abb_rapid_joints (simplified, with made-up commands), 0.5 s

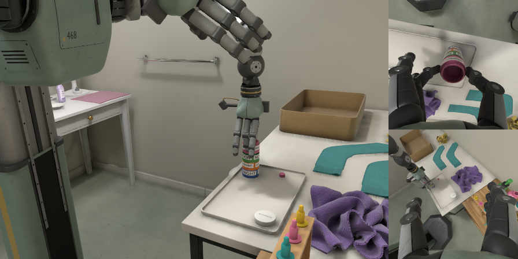R joints 88 75 -59 134 -63 7 -154, 498 -179 444, 50 56 -66, 68 -73 -10, 126, tips 0 -75 145, 23 74 147, 0 74 147, -23 74 147. L joints 97 37 -119 101 -63 0 53, 516 208 112, 2 -1 -100, 18 98 -1, 44, tips 0 32 144, 23 -79 145, 0 -30 146, -23 -78 145. Torso joints 813. Camera 584 -709 473, -24 91 -33, 97 24 -4
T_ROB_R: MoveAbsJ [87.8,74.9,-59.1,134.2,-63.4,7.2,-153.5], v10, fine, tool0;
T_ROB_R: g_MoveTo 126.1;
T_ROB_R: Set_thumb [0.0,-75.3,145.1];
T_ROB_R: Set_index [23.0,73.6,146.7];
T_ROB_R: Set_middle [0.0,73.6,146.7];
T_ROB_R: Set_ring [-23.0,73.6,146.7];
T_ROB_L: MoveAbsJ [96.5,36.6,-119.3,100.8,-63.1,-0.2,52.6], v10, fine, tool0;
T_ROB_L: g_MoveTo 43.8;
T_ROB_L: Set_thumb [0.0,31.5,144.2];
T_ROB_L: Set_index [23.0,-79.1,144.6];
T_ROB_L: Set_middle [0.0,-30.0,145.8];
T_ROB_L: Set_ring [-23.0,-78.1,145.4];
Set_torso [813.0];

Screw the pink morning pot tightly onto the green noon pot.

T_ROB_R: MoveAbsJ [88.3,74.5,-58.9,133.9,-63.9,7.6,-153.3], v10, fine, tool0;
T_ROB_L: MoveAbsJ [100.5,34.7,-126.2,101.4,-58.0,2.2,-9.2], v60, fine, tool0;
T_ROB_L: g_MoveTo 29.0;
T_ROB_L: Set_thumb [0.0,5.6,135.8];
T_ROB_L: Set_index [23.0,-78.8,144.8];
T_ROB_L: Set_middle [0.0,7.4,130.8];
T_ROB_L: Set_ring [-23.0,-78.0,145.4];
Set_torso [809.5];
